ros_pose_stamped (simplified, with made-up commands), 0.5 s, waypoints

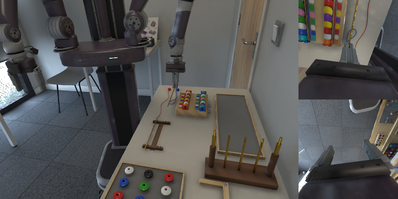R 316 -266 204, 0 0 -100, 0 100 0, 94. L 128 366 82, 21 -6 -98, -24 -97 0, 3. Base. Camera 1039 290 519, -87 -6 -49, -3 100 -8
right_pose: {position: {x: 0.3164, y: -0.2664, z: 0.2039}, orientation: {x: 0.000, y: -1.000, z: -0.001, w: 0.000}}
right_gripper: {position: 0.0940}
left_pose: {position: {x: 0.1276, y: 0.3665, z: 0.0816}, orientation: {x: 0.986, y: -0.121, z: 0.109, w: 0.015}}
left_gripper: {position: 0.0028}
base: {forward: 0.0000, left: 0.0000, turn_left: 0.000}

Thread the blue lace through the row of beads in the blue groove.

right_pose: {position: {x: 0.3156, y: -0.2660, z: 0.2037}, orientation: {x: 0.000, y: -1.000, z: 0.000, w: 0.001}}
left_pose: {position: {x: 0.0267, y: 0.4317, z: 0.0817}, orientation: {x: 0.987, y: -0.121, z: 0.106, w: 0.015}}
left_gripper: {position: 0.0000}
base: {forward: 0.0000, left: -0.0001, turn_left: 0.000}
